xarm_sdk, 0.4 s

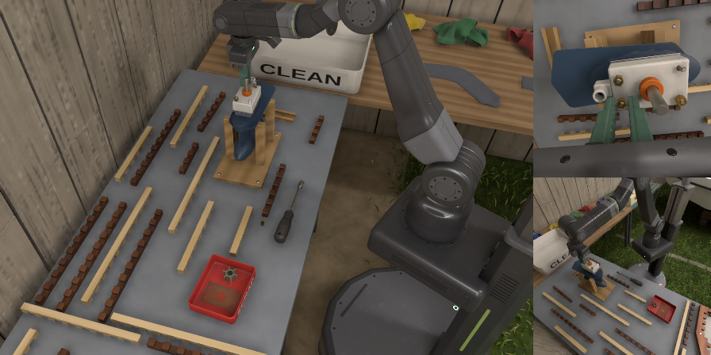R 660 34 267, 0 0 -100, -38 93 0, 14. Base. Camera -104 866 1115, 43 -52 -74, -77 -64 0
arm.set_servo_cartesian([659.8, 33.9, 266.5, 180.0, -0.2, -157.8])
arm.set_gripper_position(105)
base.move(0.0, 0.0, 0.0)

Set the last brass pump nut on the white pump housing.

arm.set_servo_cartesian([659.9, 33.9, 299.6, 180.0, -0.2, -147.6])
arm.set_gripper_position(190)
